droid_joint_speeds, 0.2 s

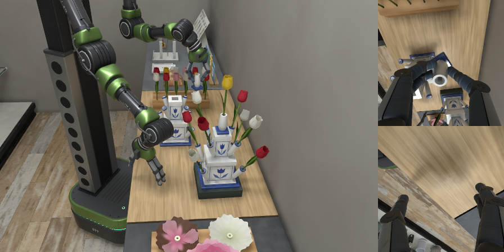R joints 18 24 43 -6 -107 -10, 476 -358 90, -1 1 -100, 99 -14 -1, 126, tips 0 -75 146, 12 74 147, -12 74 147. L joints -18 -6 112 -23 -72 -146, 479 138 266, 2 1 -100, 96 28 2, 20, tips 0 19 145, 12 -16 146, -12 -19 146. Torso joints 845. Base. Camera 935 -1045 873, -32 76 -57, 92 40 2

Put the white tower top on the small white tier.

[0.00, 0.00, 0.00, 0.00, 0.00, 0.00, 0.00, 0.000, 0.000, 0.000, 0.000, 0.000, 0.000, 0.000, 0.000, 0.000, -0.45, 0.06, 0.25, 0.16, -0.26, -0.29, 0.96, 0.000, 0.000, 0.000, 0.000, 0.000, 0.000, 0.000, 0.000, 0.000, 0.000, 0.000, 0.000, 0.00]
